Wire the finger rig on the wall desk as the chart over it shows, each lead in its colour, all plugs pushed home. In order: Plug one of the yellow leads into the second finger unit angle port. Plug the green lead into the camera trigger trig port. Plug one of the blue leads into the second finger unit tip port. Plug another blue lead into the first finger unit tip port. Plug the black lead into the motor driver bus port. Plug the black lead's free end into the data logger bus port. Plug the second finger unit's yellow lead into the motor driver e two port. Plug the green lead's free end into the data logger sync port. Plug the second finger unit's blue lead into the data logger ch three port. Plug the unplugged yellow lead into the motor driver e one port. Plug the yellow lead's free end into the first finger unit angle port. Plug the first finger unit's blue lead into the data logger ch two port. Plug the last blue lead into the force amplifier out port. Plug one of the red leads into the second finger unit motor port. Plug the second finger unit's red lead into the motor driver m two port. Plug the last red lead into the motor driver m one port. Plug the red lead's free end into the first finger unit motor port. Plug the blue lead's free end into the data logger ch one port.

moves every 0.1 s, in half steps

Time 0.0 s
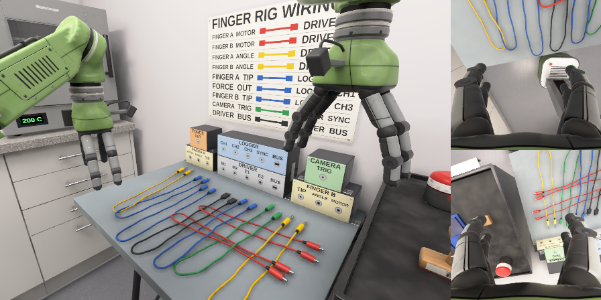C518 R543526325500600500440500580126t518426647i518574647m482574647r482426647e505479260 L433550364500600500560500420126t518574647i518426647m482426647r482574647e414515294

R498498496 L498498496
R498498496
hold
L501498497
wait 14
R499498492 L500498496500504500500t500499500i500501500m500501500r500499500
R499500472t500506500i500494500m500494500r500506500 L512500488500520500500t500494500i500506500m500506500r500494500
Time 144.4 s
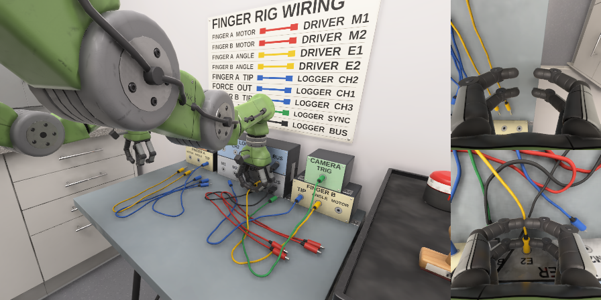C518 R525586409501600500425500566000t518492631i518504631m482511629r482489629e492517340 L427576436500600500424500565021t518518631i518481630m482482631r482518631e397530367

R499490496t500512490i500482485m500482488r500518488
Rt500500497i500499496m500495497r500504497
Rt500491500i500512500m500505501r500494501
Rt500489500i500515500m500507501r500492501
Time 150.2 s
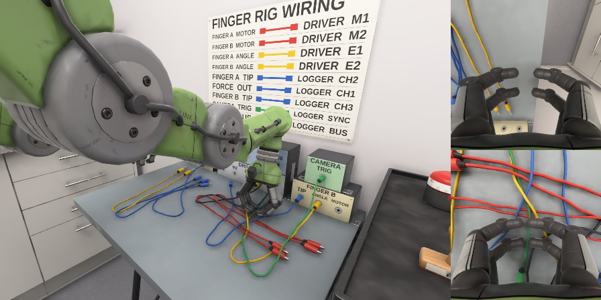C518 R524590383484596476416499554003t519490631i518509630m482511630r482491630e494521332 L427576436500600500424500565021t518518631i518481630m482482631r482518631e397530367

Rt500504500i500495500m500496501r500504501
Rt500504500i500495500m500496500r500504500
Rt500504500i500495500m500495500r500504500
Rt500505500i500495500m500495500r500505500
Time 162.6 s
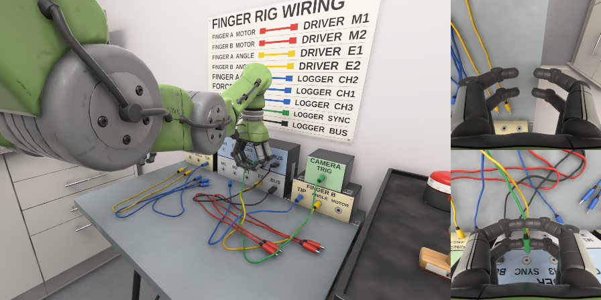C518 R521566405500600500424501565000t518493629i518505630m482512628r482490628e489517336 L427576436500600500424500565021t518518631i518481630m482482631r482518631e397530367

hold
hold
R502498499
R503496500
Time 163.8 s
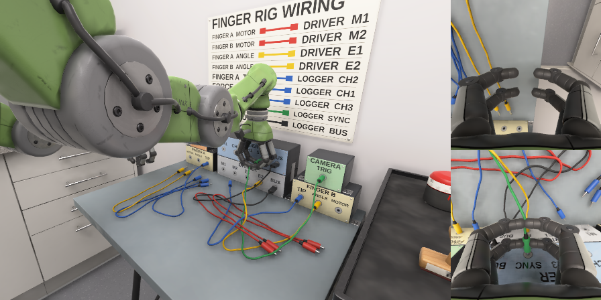C518 R525566408500600501424500565000t518493629i518504630m482512628r482490628e491514338 L427576436500600500424500565021t518518631i518481630m482482631r482518631e397530367

R509494508
R509494508
R509494511
R510494512m500476484
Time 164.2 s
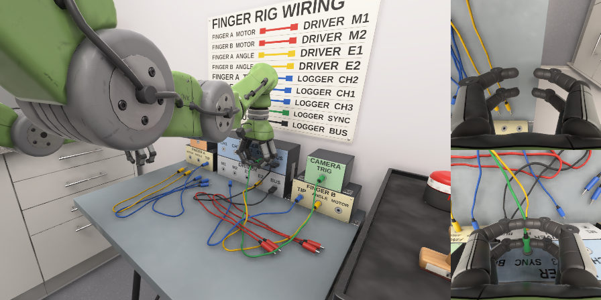C518 R526566409500600500424500565000t518493629i518504630m482512628r482490629e492513340 L427576435500600500424500565021t518518631i518481630m482482631r482518631e397530367

R514492514
R516492515
R514492514r500524483
Rt500516488
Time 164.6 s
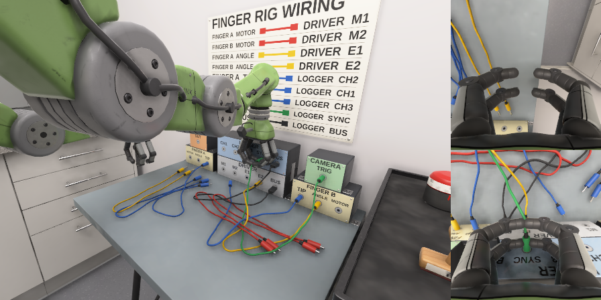C518 R526566410500600500424499565000t518493630i518504630m482511629r482490629e493511342 L427576435500600500424500565021t518518631i518481630m482482631r482518631e397530367

R502500499500500500500
Rm500476483
Rt500517487
hold
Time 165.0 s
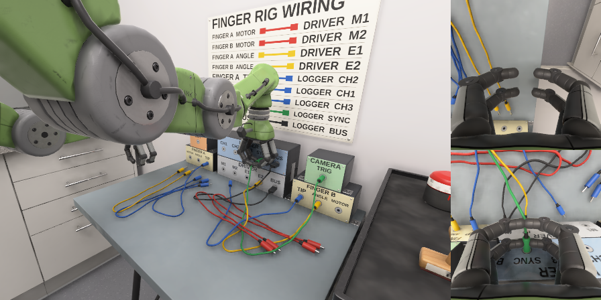C518 R526566410499600500425499566000t519493630i518504630m482512629r482490629e493512341 L427576436500600500424500565021t518518631i518481630m482482631r482518631e397530367

hold
Rr500525483
hold
hold
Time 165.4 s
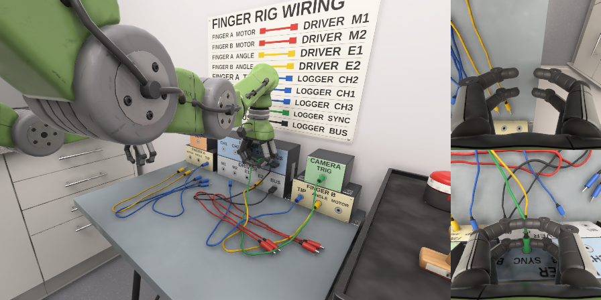C518 R526566410500600500425499566000t519494630i518504629m482512629r482490629e493512341 L427576436500600500424500565021t518518631i518481630m482482631r482518631e397530367

R502498499
R499498496
Rt500513490i500480484m500479486r500521486
R497500497t500502496i500495494m500491495r500508495
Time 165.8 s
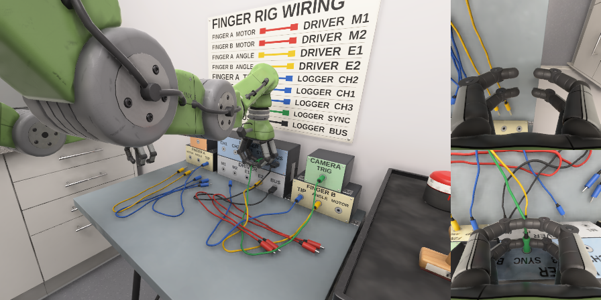C518 R526566410500600500425499566000t519494630i518504629m482512629r482490629e492512341 L427576436500600500424500565021t518518631i518481630m482482631r482518631e397530367

Rt500491500i500510500m500503501r500496501
Rt500488502i500514502m500507502r500492502
Rt500488502i500516502m500507502r500492502
Rt500491501i500509501m500506501r500493501
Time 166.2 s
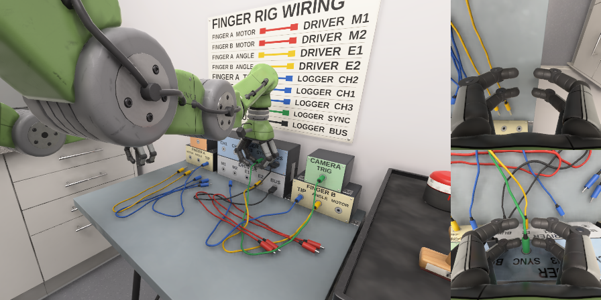C518 R526566410499600500424500565020t519481631i518517630m482518631r482484630e492512341 L427576436500600500424500565021t518518631i518481630m482482631r482518631e397530367

Rt500498500i500503500m500502500r500495501
Rt500502500
Rm500499500
hold
hold
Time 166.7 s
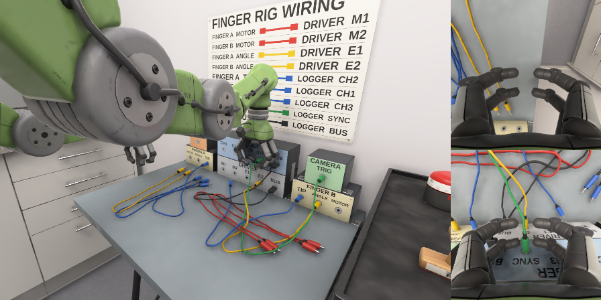C518 R526566410500600500424500565021t519482631i518519630m482518631r482482630e492512341 L427576436500600500424500565021t518518631i518481630m482482631r482518631e397530367

R498478491
R491460489500496500500
R470456502499474496500
R446468517495448491500r500501500
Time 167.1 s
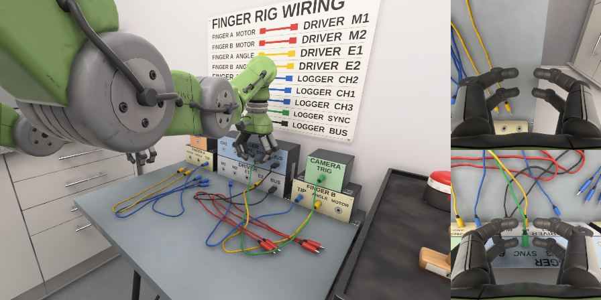C518 R524561409501600500420501560020t519482631i518518630m482518631r482480631e490511340 L427576436500600500424500565021t518518631i518481630m482482631r482518631e397530367

R425486535493424485500r500502500
R416510543493412482500
R436554533495430485500
R465590517498460491500
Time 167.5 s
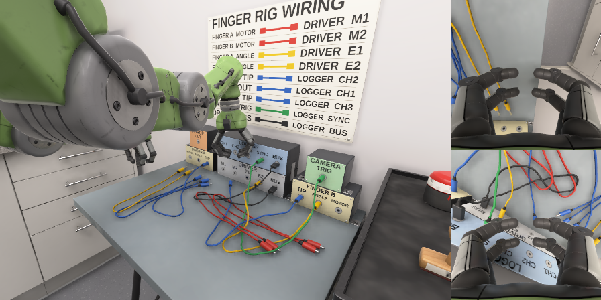C518 R509563417512599499401512511020t519482631i518518630m482518631r482481631e481511344 L427576436500600500424500565021t518518631i518481630m482482631r482518631e397530367

R488598505500484497500
R497584500502494499500
R500570497
R499556496
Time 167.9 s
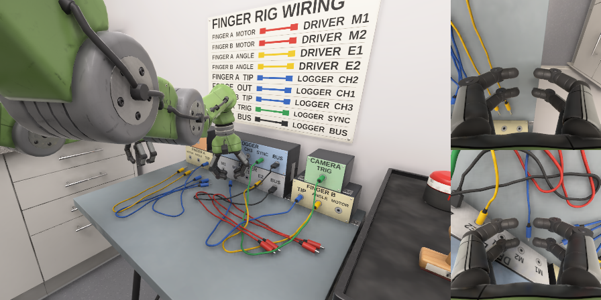C518 R507580418514599498401514502020t519482631i518518630m482518631r482482631e479516344 L427576436500600500424500565021t518518631i518481630m482482631r482518631e397530367

R500532497
hold
hold
hold
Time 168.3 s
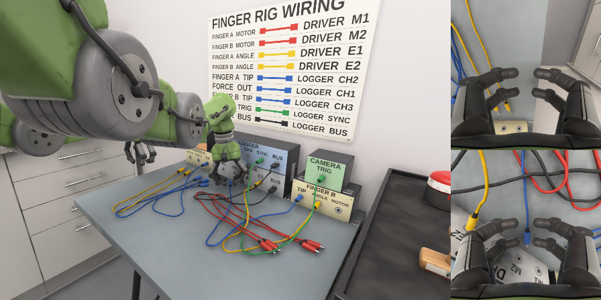C518 R507586418514599499401514503020t519482631i518518630m482518631r482482631e479518344 L427576436500600500424500565021t518518631i518481630m482482631r482518631e397530367

hold
hold
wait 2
R497504497
R496512498503502500500
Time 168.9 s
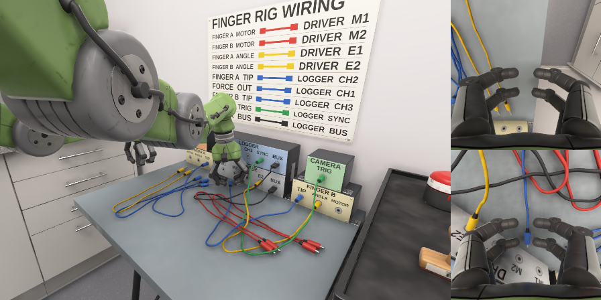C518 R507586418514599499401514503020t519482631i518518630m482518631r482482631e479518344 L427576436500600500424500565021t518518631i518481630m482482631r482518631e397530367

R496522498
R496528498500502503500
R493522498500500516500
R486508499502500527500
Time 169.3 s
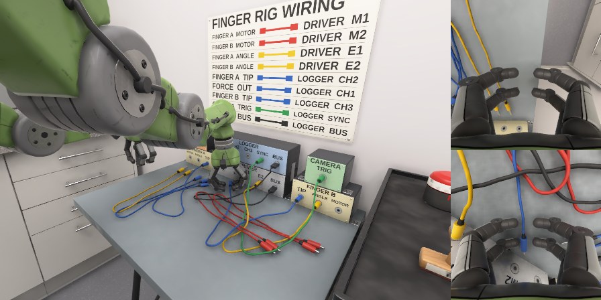C518 R506591418510600499401510504020t519482631i518518630m482518631r482482631e480518345 L427576436500600500424500565021t518518631i518481630m482482631r482518631e397530367

R487500498503500521500
R495498497501500510500
hold
R500496497
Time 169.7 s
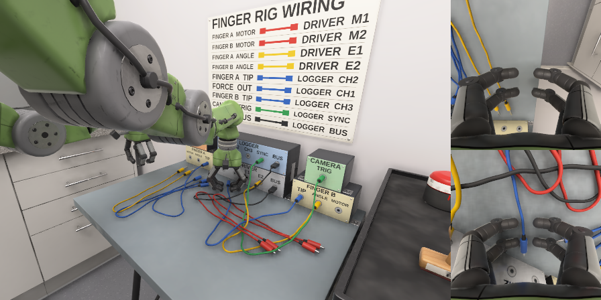C518 R504591419500600500400500504020t519482631i518518630m482518631r482482631e482516345 L427576436500600500424500565021t518518631i518481630m482482631r482518631e397530367

hold
hold
R502502496
R502504496503502500500t500502500i500498500m500497500r500503500
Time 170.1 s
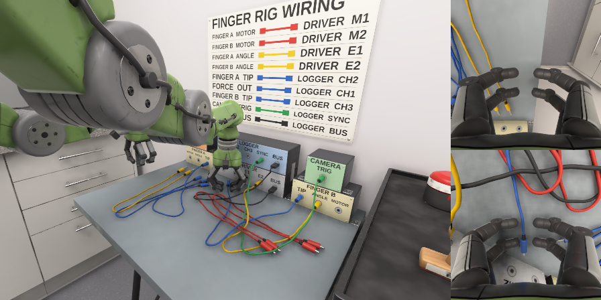C518 R504592419500600500400500504020t519482631i518518630m482518631r482482631e482517345 L427576436500600500424500565021t518518631i518481630m482482631r482518631e397530367

R502502496t500505500i500495500m500495500r500505500
Rr500505500
Ri500495500m500495500r500505500
Rt500503500i500495500m500495500r500505500
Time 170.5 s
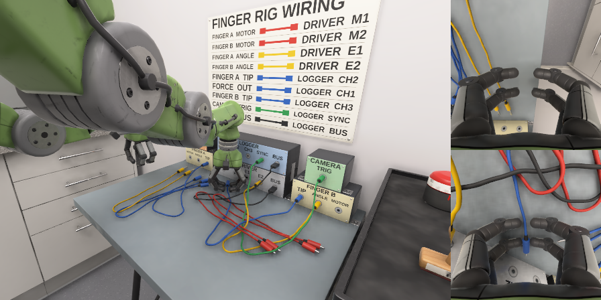C518 R505592419500600501400500505011t519487630i518514630m482514631r482486631e482517345 L427576436500600500424500565021t518518631i518481630m482482631r482518631e397530367

Rm500499500r500501500
Rt500503500i500495500
Rt500504500i500495500m500501499r500500499
Ri500495500
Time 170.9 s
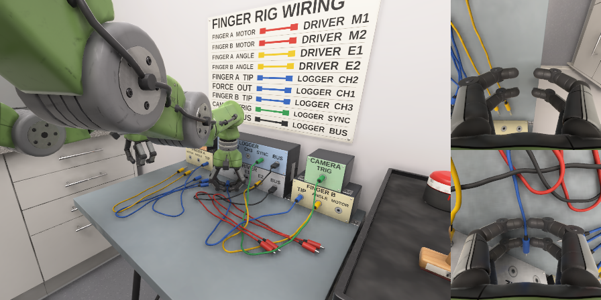C518 R505592419500600501400500505002t519490630i518508630m482513631r482487631e482517345 L427576436500600500424500565021t518518631i518481630m482482631r482518631e397530367

Rt500504500i500495500
Rt500504500i500495500
Ri500495500
Rt500503497i500494496m500494497r500506497
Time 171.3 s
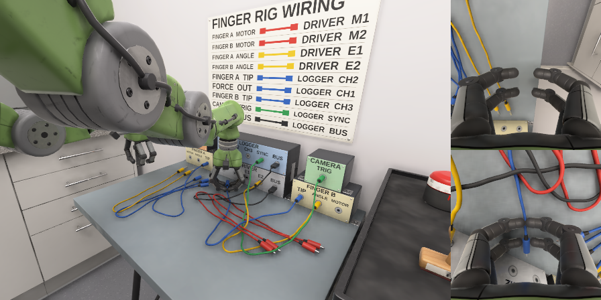C518 R505591419500600501400500505000t519492632i518507632m482514630r482487631e482517345 L427576436500600500424500565021t518518631i518481630m482482631r482518631e397530367

Rt500510492i500483488m500484491r500516491
Rt500516486i500475479m500476483r500524483
Rt500518487i500474479m500475482r500525482
R499500496500500500500
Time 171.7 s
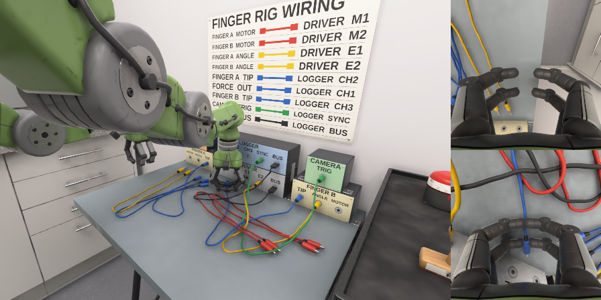C518 R505592419500600501400500505000t519493630i518505629m482511629r482489629e482517345 L427576436500600500424500565021t518518631i518481630m482482631r482518631e397530367

Rm500476483
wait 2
R500500497
R500498497
R500482497500500500500
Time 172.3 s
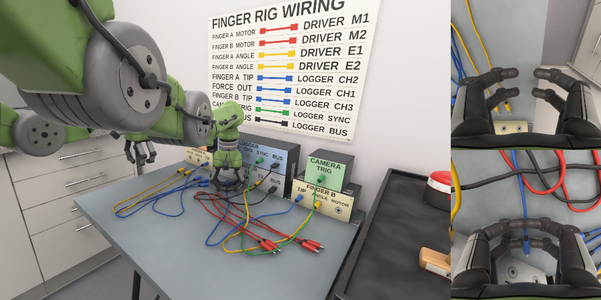C518 R504592418500600501400500505000t519493630i518505630m482511629r482489629e482517345 L427576436500600500424500565021t518518631i518481630m482482631r482518631e397530367

R500462497t500517487
R500444497500502500500r500525483
R500438494
R499420493498506501500
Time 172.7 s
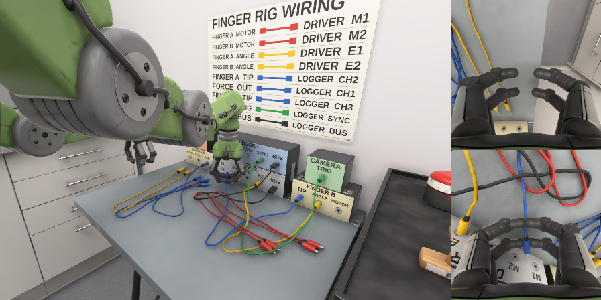C518 R505583418500600500400500506000t519493630i518505630m482511629r482490629e482516344 L427576436500600500424500565021t518518631i518481630m482482631r482518631e397530367

R499404490498510501500
R500398482500524500500m500475483
R500408469499540498500
R498442452497564500500
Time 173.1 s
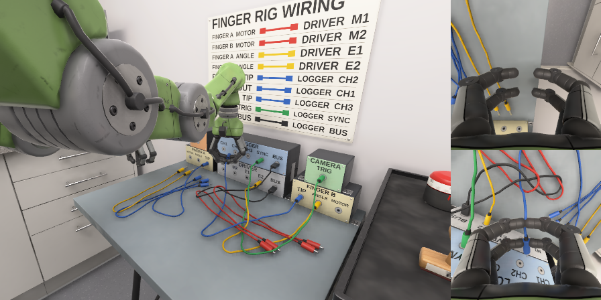C518 R504564415500600501402500522000t519493630i518505630m482511629r482490629e481514341 L427576436500600500424500565021t518518631i518481630m482482631r482518631e397530367

R499482440498584501500i500474479
R512516461498572501500
R527532495498544501500
R535528523498520501500t500518486
